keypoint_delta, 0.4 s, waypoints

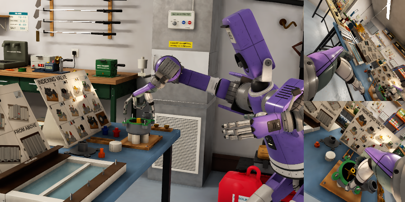R -33 363 1639, -1 100 0, -97 -1 26, 64, tips 14 -3 125, 19 32 79, 4 119 123, -10 40 66. L 277 292 1249, -67 18 72, 70 -17 70, 96, tips 15 12 123, 21 -106 124, 4 -106 125, -13 -107 122. Base. Camera 1373, 1 18 98, 100 -3 0

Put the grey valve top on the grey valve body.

R500476500505500499496500501t500500500i500500500m500500500r500500500 L500500500
